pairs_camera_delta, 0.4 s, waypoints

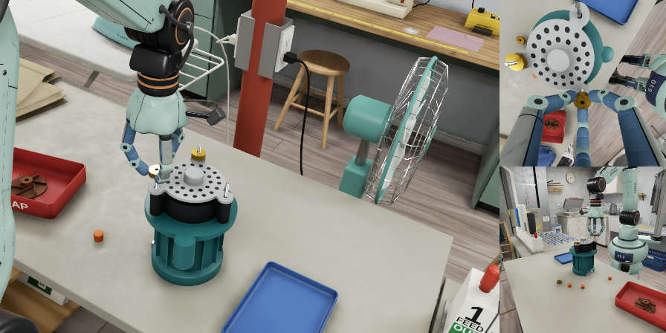R -153 4 819, -13 80 58, -55 43 -71, 21, tips 0 -19 146, 16 9 146, -16 9 147. Base. Camera 733, 13 -81 -58

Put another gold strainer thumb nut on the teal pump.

position x=-1 y=+8 z=+5 rotation rx=+0.0 ry=-0.3 rz=-0.2 grip=-15 thumb thumb_x=+0 thumb_y=+8 thumb_z=-4 index index_x=-11 index_y=-7 index_z=-6 middle middle_x=+11 middle_y=-6 middle_z=-6 | base forward=+0 left=+0 turn_left=+0.0
